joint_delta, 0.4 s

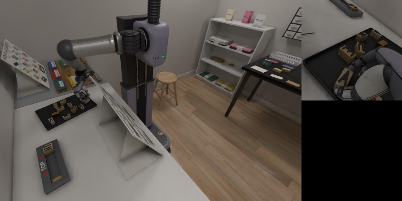R joints 91 105 -50 98 -78 94 47, -108 -405 827, 42 20 -88, 43 -90 0, 20, tips 13 17 105, 13 62 106, 5 36 62, -8 34 55. Torso joints 819. Base. Camera 705 -529 1416, -60 49 -63, 61 79 4

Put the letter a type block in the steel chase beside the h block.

R502502501499500497499484t500512498i501486497m500500497r500500498 B500500500
